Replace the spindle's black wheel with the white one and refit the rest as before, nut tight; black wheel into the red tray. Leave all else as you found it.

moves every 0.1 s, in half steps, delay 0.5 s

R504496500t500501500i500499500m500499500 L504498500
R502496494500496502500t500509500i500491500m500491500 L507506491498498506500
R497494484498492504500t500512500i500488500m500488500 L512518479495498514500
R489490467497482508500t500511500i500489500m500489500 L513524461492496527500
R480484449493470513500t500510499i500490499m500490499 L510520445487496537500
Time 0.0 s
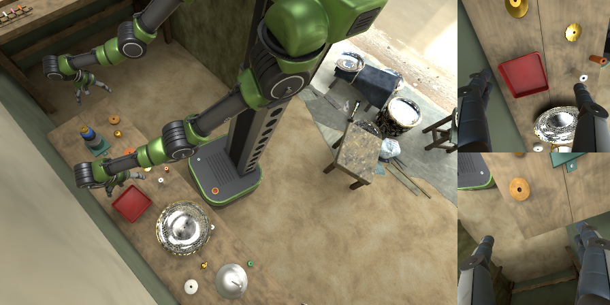C566 R359770442500600500412500453126t500425646i512574647m488574647e425686449 L414770332500600500588500547126t500575645i512426647m488426647e477685346

R473478434493462517500t500511500i500489500m500489500 L511504433485494541500
R468472424491458519500t500511500i500489500m500489500 L516486424481494544500
R468466420493456519500t500512500i500488500m500488500 L542476428481494542500
R469462418493454519500t500511500i500489500m500489500 L579476439481494536500
R477458416495454516500t500511500i500489500m500489500 L615486463484494525500
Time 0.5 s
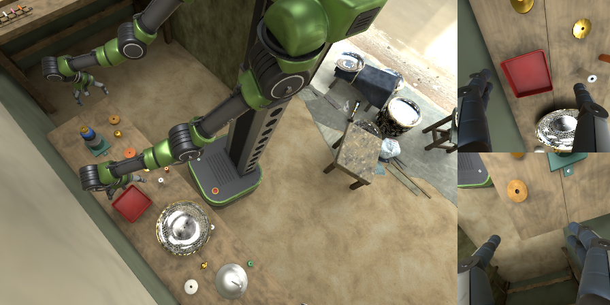C566 R358769439498600499415497448107t500437646i512561647m488561647e425686448 L415772329492600497587509548126t500575645i512426647m488426647e482689346

R485454415497454512500t500511500i500488500m500488500 L637498485487494515500
R497452414499452510500t500501500i500499500m500499500 L645510504
R505454413500452506500t500510498i500492499m500492499 L644516519494496502500
R517460416502452504500t500504500i500496500m500496500 L643516529
R526466420504452502500t500505500i500495500m500495500 L641514535498496498500
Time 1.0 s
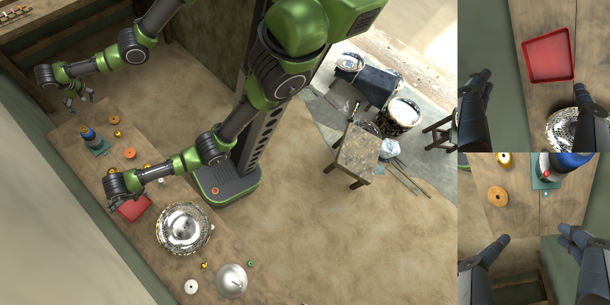C566 R351763424487599491435485425073t500454646i512544647m488544647e427686442 L422770314465592485578538549126t500575645i512426647m488426647e504702348

R536474425506452502500t500509499i500492499m500492499 L642506539
R547482432508452499500t500521495i500484497m500484497 L640498543498496496500
R555488437510454497500t500499500i500501500m500501500 L638486545
R562494443510454495500i500505501m500505501 L634474547498498496500
R566498449512454495500 L618466543498498498500
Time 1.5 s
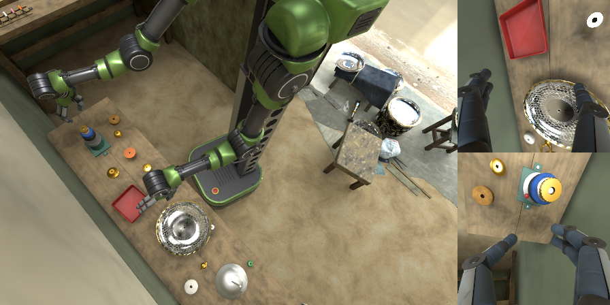C566 R351755406486598487465482408052t500465645i512534647m488534647e430686435 L450772316461590479575544549126t500575645i512426647m488426647e532711359

R568500452512452495500 L595466536498498498500
R571498456513454493500 L564474525498498498500
R573492456513454493500
R567490462515460493500
R558486469513466493500
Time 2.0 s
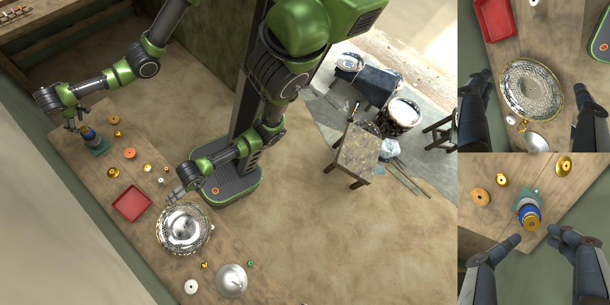C566 R359752393491599488493488401041t500471645i512529646m488529646e437689428 L475771324463590478575544550126t500575645i512426647m488426647e556709373

R543490481510476495500
R525492490
hold
hold
hold
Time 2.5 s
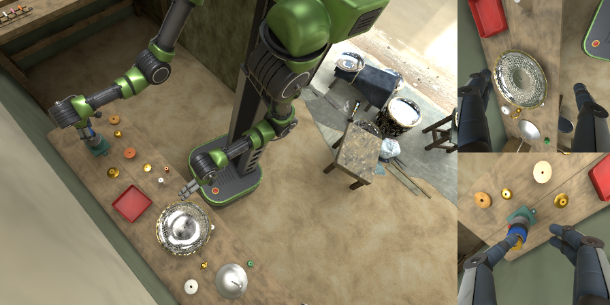C566 R375751384498600497528497404049t500466645i512533647m488533647e445693425 L488766328464590476575543550126t500575645i512426647m488426647e567706381

hold
hold
hold
R502498502 L504498502
R504496502
hold
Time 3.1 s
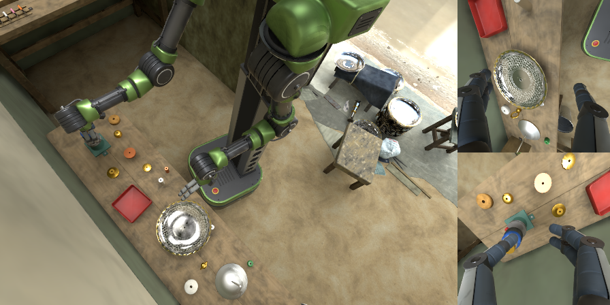C566 R379750382500600500535500406049t500466645i512533647m488533647e448694424 L488766328464590476575543550126t500575645i512426647m488426647e567706381

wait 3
B500498501
B499494505
B497487511
B496480516
L501498508 B495473521
